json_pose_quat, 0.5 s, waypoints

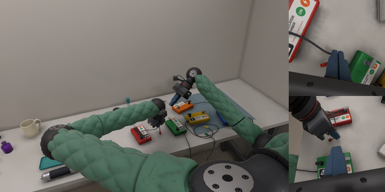R 827 54 165, -11 70 -71, 99 16 0, 0. L 806 151 51, 37 -10 -92, 40 -88 26, 1. Camera -66 406 845, 82 -18 -54, -26 -96 -8
{"right": {"position": [0.827, 0.054, 0.165], "rotation": [0.291, -0.599, -0.703, -0.249], "gripper": 0.000}, "left": {"position": [0.806, 0.151, 0.051], "rotation": [0.094, 0.954, 0.227, 0.170], "gripper": 0.001}}

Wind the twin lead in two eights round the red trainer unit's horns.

{"right": {"position": [0.827, 0.051, 0.165], "rotation": [0.292, -0.599, -0.703, -0.249]}, "left": {"position": [0.800, 0.147, 0.048], "rotation": [0.094, 0.955, 0.226, 0.169], "gripper": 0.026}}
